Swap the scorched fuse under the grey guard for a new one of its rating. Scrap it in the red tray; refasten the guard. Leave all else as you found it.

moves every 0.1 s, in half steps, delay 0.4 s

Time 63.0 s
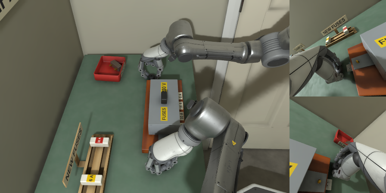C545 R500673454500600500406500534027t515529634i525572635m507571635r489544571e611637441 L507673351501600500597499524024t515471634i525430636m507430635r489456571e522619269

R504486499500498500500i500495500 L502488500t502481495i499508498m500507497e492492503
R504474497t500505499i500499499m500498499 L504474499t501483495r500500497e488490502
R504462497500494500500t501510498i500498499m500496498r500500497 L504462499t501484496m499508497r500500497e489488504
R505454495500492500500t501510498 L503454504t501485496i498509497r500500497e489490508
R514450485500488500500t501509498i499496499m500496499r500500497 L501452518t501485496r500500497e488490522
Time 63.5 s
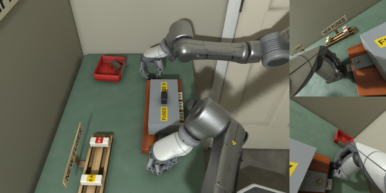C545 R500673454500600500406500534024t515528634i525567635m507570636r489544571e611637441 L507673351501600500597499524020t515469634i525432635m507432635r489456570e522619270

R524456474500486500500t501509498i499495499r500500497 L504458534t501485495r500499497e487496541
R532474464500486500500t501511497i499494498m499495498r500500497 L504472548t501484495r500499497e489500555
R539490455500486498500t501513497i499493498m499494498r500500497 L504488558t501484495r500499497e494504562
R539500453500490498500t501514496i499492497m500493497r500500497 L504500558t501484495r500499497e498504561
R534502460500492500500t501516495r500501497 L502502550t501484495e501502553
